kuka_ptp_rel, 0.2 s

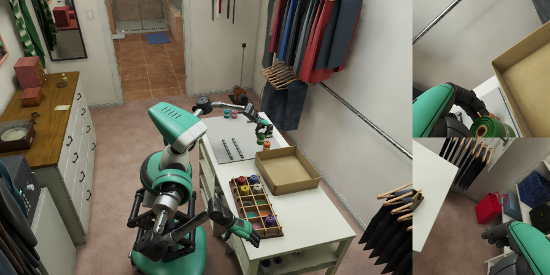R joints -61 77 117 108 97 -95 6, 378 -491 284, 0 0 -100, 100 0 0, 96, tips 15 -12 123, 21 106 124, 4 106 125, -13 107 122, -28 104 102. L joints 128 65 -97 104 72 -84 58, 575 314 203, 0 1 -100, -94 -35 0, 35, tips 15 -20 125, 24 -70 125, 6 -71 125, -10 -40 65, -21 -39 58. Torso joints 167. Base. Camera 254 -1175 1293, -1 80 -60, 100 2 0

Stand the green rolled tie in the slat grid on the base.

L: PTP_REL {A1 -0.93, A2 -3.89, A3 1.51, A4 2.35, A5 0.91, A6 0.21, A7 1.31}
L: GRIP(32.9)
